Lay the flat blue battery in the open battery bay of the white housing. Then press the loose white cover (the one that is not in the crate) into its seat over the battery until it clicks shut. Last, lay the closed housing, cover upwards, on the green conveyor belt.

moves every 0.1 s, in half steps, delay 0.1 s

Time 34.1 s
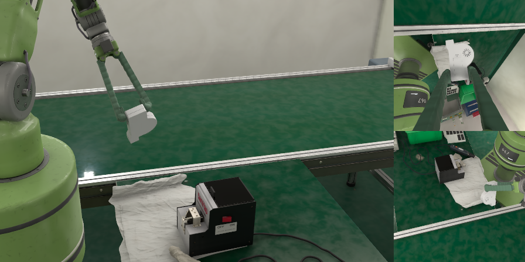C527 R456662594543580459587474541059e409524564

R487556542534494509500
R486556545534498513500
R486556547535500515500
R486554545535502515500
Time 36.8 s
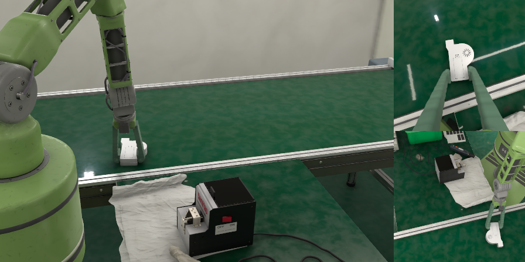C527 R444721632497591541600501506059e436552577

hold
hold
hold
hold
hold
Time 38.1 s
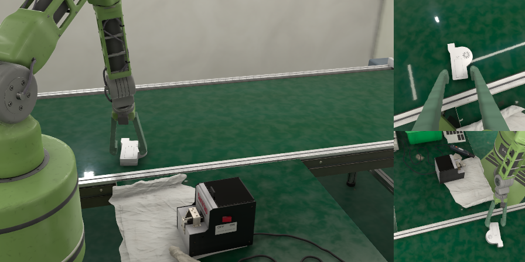C527 R444711630497591541600500506076e435545573

R501436478
R501456484
R500478492
R498492496
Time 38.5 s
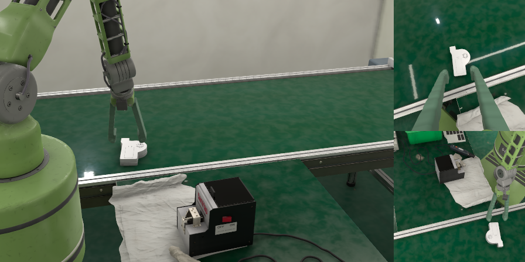C527 R444698626497591541600500506076e432532564

hold
hold
hold
hold
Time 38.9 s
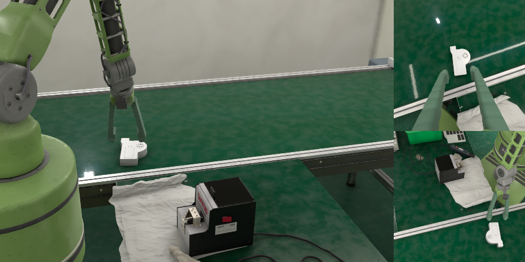C527 R444698626497591541600500506076e432531564

hold
hold
hold
hold
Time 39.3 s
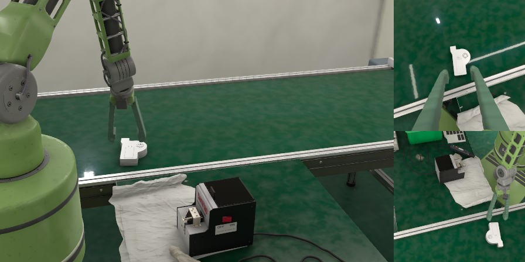C527 R444698626497591541600500506076e432531564

hold
hold
hold
hold
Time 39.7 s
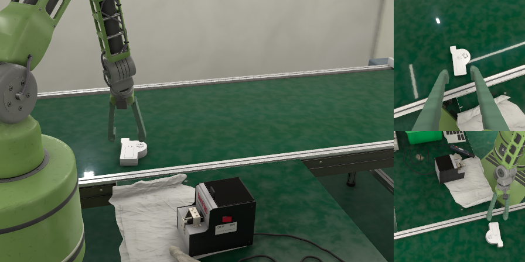C527 R444698626497591541600500506076e432531564

done
